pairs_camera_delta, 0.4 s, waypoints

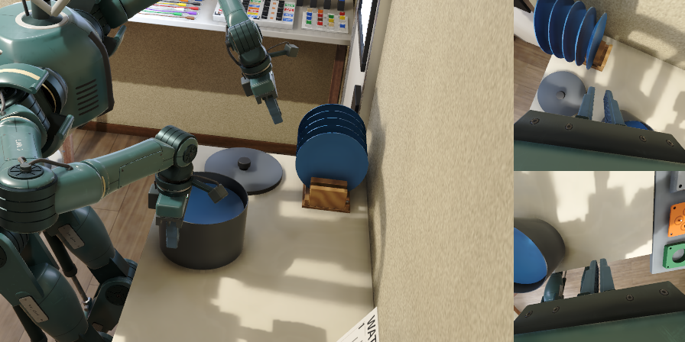R -159 129 1389, -9 83 56, -8 55 -83, 5. L 45 -128 1674, 34 75 56, 7 58 -81, 18. Base. Camera 1081, 8 -82 -56

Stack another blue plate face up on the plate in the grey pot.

R: position x=+0 y=+0 z=+0 grip=+3 | L: position x=+79 y=+32 z=+75 rotation rx=+16.3 ry=+7.1 rz=-11.7 | base forward=+0 left=+0 turn_left=+0.0
